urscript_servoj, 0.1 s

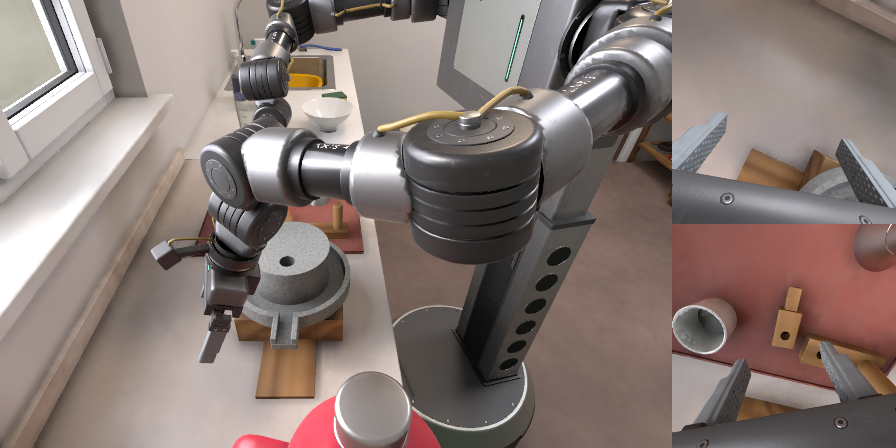R joints 82 19 -104 91 -71 -5 53, 509 -130 100, -2 5 -100, -95 -32 1, 70. L joints 86 32 -98 83 -63 -20 -43, 667 260 174, 40 0 -92, 0 -100 0, 110. Torso joints 829. Base. Camera 574 677 659, -19 -76 -62, -97 23 0
servoj([1.4323, 0.3242, -1.8233, 1.5846, -1.2320, -0.0959, 0.9306]) # right
rq_move(92) # right
servoj([1.4960, 0.5606, -1.7185, 1.4441, -1.1041, -0.3560, -0.7418]) # left
rq_move(0) # left
set_torso([0.829])
set_base([0.000, 0.000, 0.0000])

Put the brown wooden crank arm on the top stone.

servoj([1.4079, 0.3312, -1.8105, 1.5851, -1.2563, -0.1358, 1.1004]) # right
